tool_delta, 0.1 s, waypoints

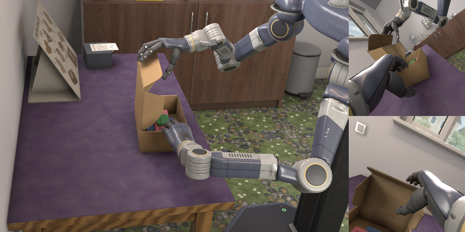R -24 644 1388, -54 74 -39, -77 -63 -11, 85, tips 15 -3 124, 21 97 126, 4 97 125, -13 98 121, -28 97 106. L 64 816 1208, -19 76 62, 21 65 -73, 69, tips 15 -5 124, 21 -88 125, 4 -91 125, -12 -88 122, -27 -90 109. Base. Camera 876, 3 51 86, 100 -7 0

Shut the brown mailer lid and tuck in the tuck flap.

R497501511525494507501t500499500i500500500m500500500r500500501l500499501 L500508510495501499485t500499500i500507500m500522497r500501500l500500500 B500500500
